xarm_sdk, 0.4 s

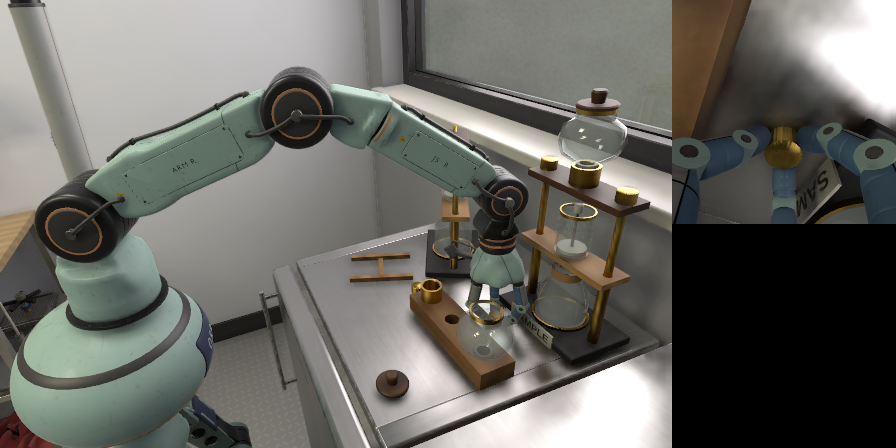R 624 -198 17, 3 -6 -100, 100 -3 3, 22, tips 0 -19 147, 16 9 146, -16 9 147. Base. Camera 197 -715 589, 23 85 -48, 94 -32 -11
arm.set_servo_cartesian([624.1, -197.8, 17.1, 178.4, 3.2, 88.1])
arm.set_gripper_position(129)
arm.move_thumb(0.0, -19.1, 146.7)
arm.move_index(16.0, 9.2, 146.5)
arm.move_middle(-16.3, 9.5, 146.6)
base.move(0.0, 0.0, 0.0)

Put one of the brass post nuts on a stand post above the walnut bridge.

arm.set_servo_cartesian([624.1, -197.8, 27.2, 178.4, 3.2, 89.1])
arm.set_gripper_position(34)
arm.move_thumb(0.0, -11.4, 143.0)
arm.move_index(8.8, 4.9, 142.1)
arm.move_middle(-8.1, 4.7, 142.2)
base.move(-0.1, 0.1, 0.0)
